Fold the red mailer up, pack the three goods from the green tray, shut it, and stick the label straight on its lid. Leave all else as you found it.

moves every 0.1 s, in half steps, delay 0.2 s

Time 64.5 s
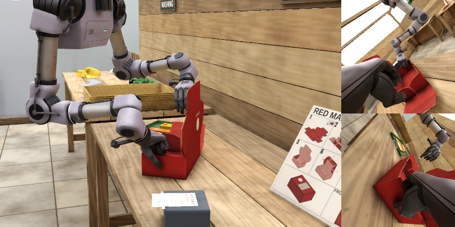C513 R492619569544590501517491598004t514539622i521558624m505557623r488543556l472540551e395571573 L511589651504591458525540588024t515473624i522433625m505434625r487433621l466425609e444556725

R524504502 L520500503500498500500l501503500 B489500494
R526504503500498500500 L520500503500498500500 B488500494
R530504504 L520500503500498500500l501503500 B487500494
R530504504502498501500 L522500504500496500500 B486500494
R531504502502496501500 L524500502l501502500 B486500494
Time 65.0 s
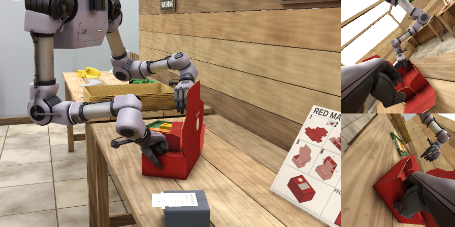C513 R492619569544590500517491598004t514539622i521558624m505557623r488543556l472540551e396572575 L510589651504590458525540588024t515473624i522433625m505434625r487433621l467430609e444557724

R532504503 L524500502500498500500 B486500494
R534504503502498501500 L526500503500498500500l500501500 B485500493
R534504503502498501500t509533481i499485493m500486492 L526502505500496500500 B484500493
R536504504502496501500 L528500504 B483500492
R536504506 L528500504500496500500 B484500492
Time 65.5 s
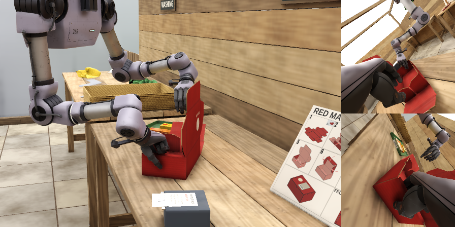C513 R492619569544590501517491598004t514539622i521558624m505557623r488543556l472540551e397573577 L510589651503590457525540588024t515473624i522434625m505434625r487433621l468432609e443558722

R534504503502498501500 L528500504 B484500493
R536504504502496501500 L528500505500496500500 B483500493
R538504504 L528500505 B483500492
R536504504502496501500 L528500504501496498500 B483500492
R536504504 L529500502 B483500492
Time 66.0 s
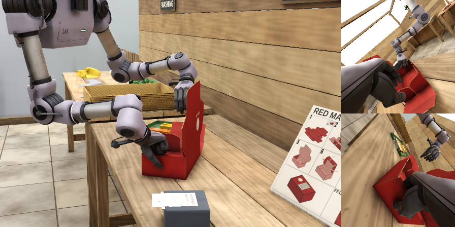C513 R491619569544590501517491598004t514539622i521558624m505557623r488543556l472540551e397572578 L510589652504590457525541588024t515473624i522433625m505434625r487433621l468432609e442558720

R536504506501498502500 L528500504500498500500 B483500492
R538504506501498502500 L528500505500496500500 B483500492
R536504504502496501500 L528500505 B483500492
R536504504 L528500504502496501500 B483500492
R536504504500496500500 L528500504 B483500492
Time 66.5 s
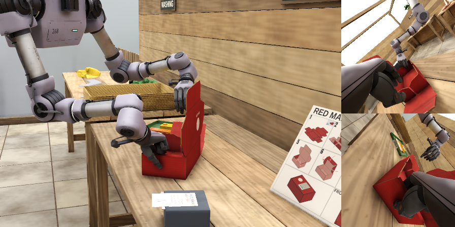C513 R491619569543590501517491598003t514539622i521558624m505557623r488543556l472540551e398570579 L510589651504590457525541588024t515473624i522433625m505434625r487433621l468432609e441558718

R534504503 L526500503500496500500 B483500493
R532504503502498501500 L526500505 B484500493
R532504503502498501500 L526500505500498500500 B484500493
R532504503502496501500 L526500503500498500500 B485500493
R530504504 L524500502500496500500 B486500493
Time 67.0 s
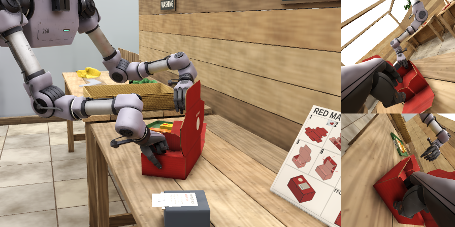C513 R491619570543590501517491598003t514540622i521558624m505557623r488543556l472540551e398567579 L510589652504590457525540588024t515473624i522434625m505434625r487433621l468432609e440557716

R528504504502498501500 L522500502 B486500493
R528504504 L520502503500498500500 B487500494
R526504503502498501500 L520500503500498500500 B488500495
R524504504 L520500503500498500500 B488500495
R524504504500498500500 L518500503500498500500 B489500495
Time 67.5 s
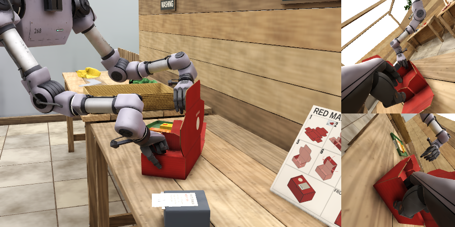C513 R491619570544590501517491598003t514540622i521558624m505557623r488543556l472540551e398562578 L510589652504590457525541588024t515473624i522433625m505434625r487433621l468432609e440556714

R522504504 L516502502502498501500 B490500495
R518504503502498501500 L516500502 B491500496
R516504502502498501500 L514498502500498500500 B491500496
R514504504 L510500503 B492500496
R512504503t509532482m500485492 L510500503501498498500 B493500497
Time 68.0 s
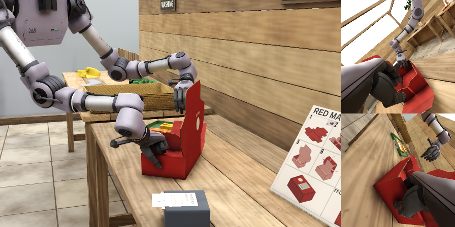C513 R491619570544590501517491598003t514540622i521558624m505557623r488543556l472540551e398558577 L510589652503591458525540588024t515473624i522433625m505434625r487433621l468432609e440555712

R510504503502498501500 L508500502 B495500498
R508504502 L508500502500498500500 B496500498
R506504502 L506500502 B496500498
R504504501 L504502501
R501504502 B498500499
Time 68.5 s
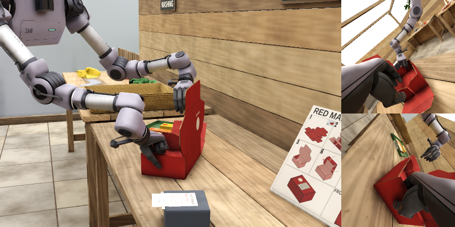C513 R491619570544590501516491598003t514539622i521558624m505557623r488543556l472540551e399555577 L509589652504590458525540588024t515473624i522433625m505434625r487433621l468432609e439554712

hold
hold
hold
R500500500500500500500
hold
R500498500e497514503 L500498500e501508504
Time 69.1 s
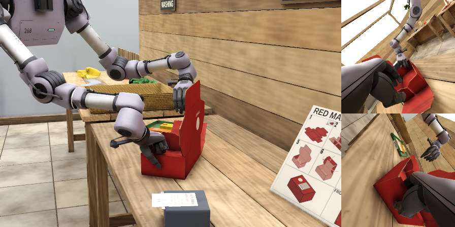C513 R491619570544590501517491598003t515539622i521558624m505557623r488543556l472540551e399554576 L509589652504590458525540588024t515473624i522433625m505434625r487433621l468432609e439554711

Re495526505 Le502516507
Re494534507 Le504522509
Rt507531483m500486492e494536507 Le503524511
Re496540507 Le505528512
Re496542507 Le505530512
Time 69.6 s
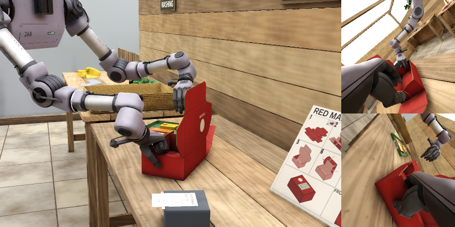C513 R491618570544590501516491598003t516540622i522559624m505557623r488543556l472540551e398558578 L509589652504591458525540588024t515473624i522433625m505434625r487433621l468432609e439557713

Re498542506 Le507530512
Re498540506 Le507528512
Re501538504 Le508528510
Re501534504 L500500500e506524510
R500502500t506530483e501528502 Le506520508
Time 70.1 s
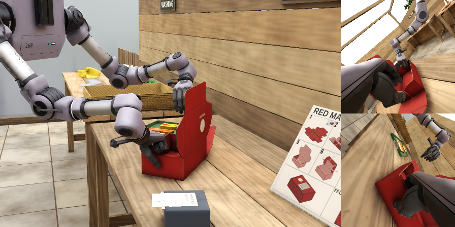C513 R491618570544590500517491598003t516540622i522559624m505557623r488543556l472540551e397570579 L509589652504591458525540588024t515473624i522433625m505434625r487433621l468432609e440565716

Re502522501 L500502500e505516505
Le503512503
hold
hold
hold
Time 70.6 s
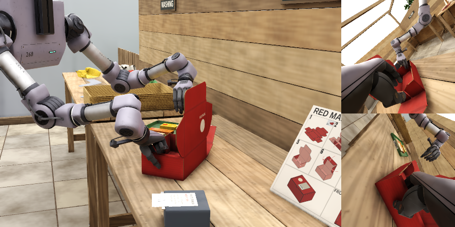C513 R491619570544590501517491598003t515540622i522559624m505557623r488543556l472540551e397577580 L509589652504591458525540588024t515473624i522433625m505434625r487433621l468432609e442571718

hold
Rt505530483
Lt500505501i501493502m500497501r500502500
Lt499517502i502481502m500486502r501514492l501507498
Lt500530501i503469501m500472502r502527472l504521487
Lt500533497i503470497m500466499r501523457l505529469
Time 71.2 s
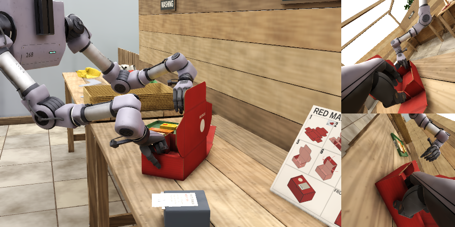C513 R491619570544590501517491598003t515540622i522559624m505557623r488543556l472540551e397577580 L509589652504591458525540588030t515475625i523429627m505432626r488434621l468433609e442571718

Lt501523496i502480496m500474498r500511459l504521456
Lt500512497r499500476l501508466
Lr500501490l500500486
Lr500500495l500500495
Ll500500497
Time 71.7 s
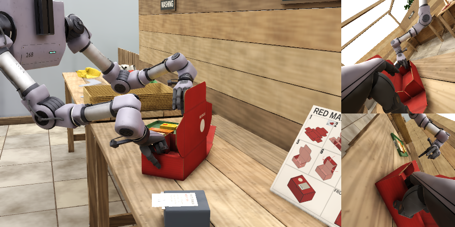C513 R491619570544590501517491598003t515540622i522559624m505557623r488543556l472540551e397577580 L509589652504591458525540588096t515512623i526396625m505394626r489460570l473463563e442571718

L501502502
R500500500500498500500 L503504513501500502500r500500499
R500500500500494500500t505530484 L505508526503500503500
R502500501502490501500 L509516544505500505500
R500500500502488499500 L511522557506500508500
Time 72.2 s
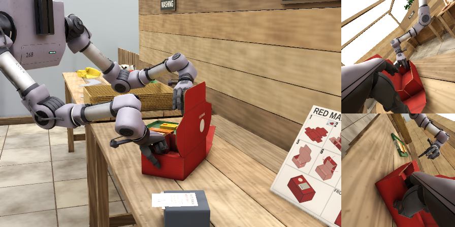C513 R491619570544590501516492598003t515540622i522559624m505557623r488543556l472540551e398577580 L509590654503591458525540588096t515512623i526396625m505394626r489460566l473463559e442570718

R500500500501486498500 L514522564506500508500
R500500500500486500500 L515522566506498508500
R502500499502488501500 L514522564508498508500
R501500498502488501500 L513522558508500508500
R499500498500490500500 L510518546507500506500
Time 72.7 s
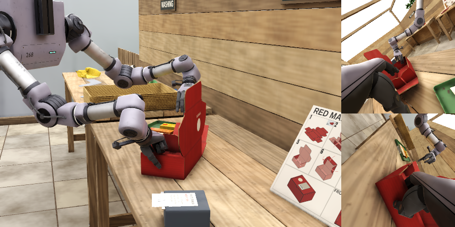C513 R491619570543590506504491600003t515540622i522560624m505557623r488543556l472540551e400574577 L513595670497593463521537591096t515512623i526396625m505394626r489460566l473463559e444566724

R500500500500494500500 L506512531503500503500
L502506515501500502500
L501502504
Rt504529484
hold
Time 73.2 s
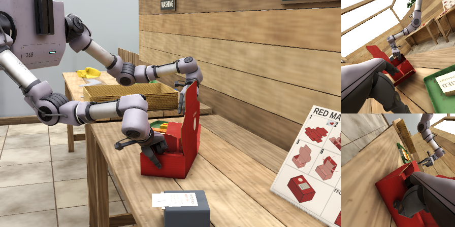C513 R491619570543590509498491600003t515540622i522560624m505557623r488543556l472540551e402572575 L514599679493594466520535592096t515512623i526396625m505394626r489460566l473463559e446563724

hold
hold
R502500501 L501500498
hold
R502500501
L500498500
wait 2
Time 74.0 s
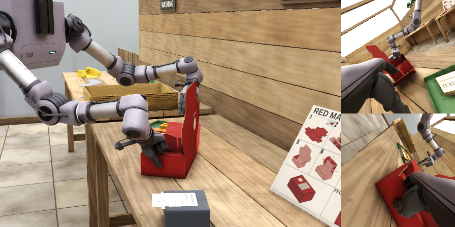C513 R491619570543590509498491600003t514540622i522559624m505557623r488543556l472540551e402572575 L514599679493594466520534592096t515512623i526396625m505394626r489460566l473463559e446563724

L503510503504500499500
L505526505511500497500
L504550507518500497500
L504572509522500496500
L503582503518500497500
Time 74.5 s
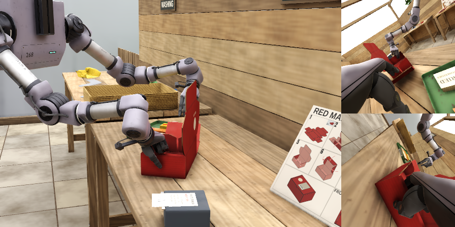C513 R491619570543590509498491600003t514540622i522559624m505557623r488543556l472540551e403572575 L515603680494596472520529594096t515512623i526396625m505394626r489460566l473463559e447563723

L499580496509500498500
L495562482
L493532465498500499500
L492510454491500502500
L489494451481500503500
